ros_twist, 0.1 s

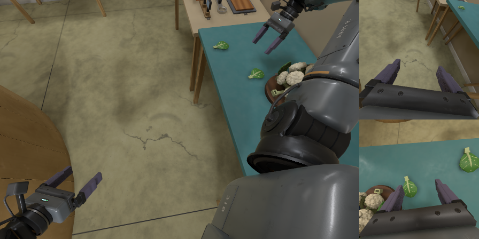R 159 -765 122, 23 46 -86, 79 -60 -11, 81. L 464 69 126, 20 -72 -66, -94 -33 7, 94. Base. Camera 190 -52 609, 21 -36 -91, -87 -50 0

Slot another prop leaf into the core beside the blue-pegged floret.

right_twist: {linear: {x: -0.119, y: 0.051, z: -0.071}, angular: {x: -0.10, y: -0.23, z: 1.12}}
right_gripper: {position: 0.081}
left_twist: {linear: {x: 0.000, y: 0.000, z: 0.000}, angular: {x: 0.00, y: 0.00, z: 0.00}}
left_gripper: {position: 0.094}
cmd_vel: {linear: {x: 0.000, y: 0.000}, angular: {z: 0.00}}
